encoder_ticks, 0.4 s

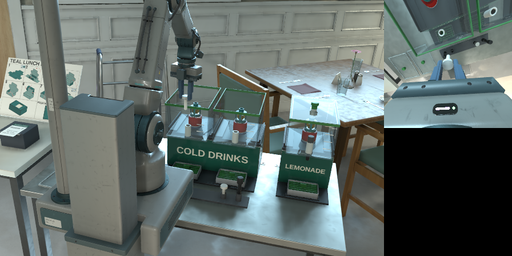R joints 2 21 5 107 -2 52 16, 529 20 1081, 1 0 -100, -20 -98 0, 26. Torso joints 598. Base. Camera -857 -427 1620, 87 26 -42, 30 -95 3
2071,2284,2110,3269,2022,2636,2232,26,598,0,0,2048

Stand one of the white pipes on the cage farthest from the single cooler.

2069,2407,2124,3029,2005,2756,2155,0,597,0,0,2048
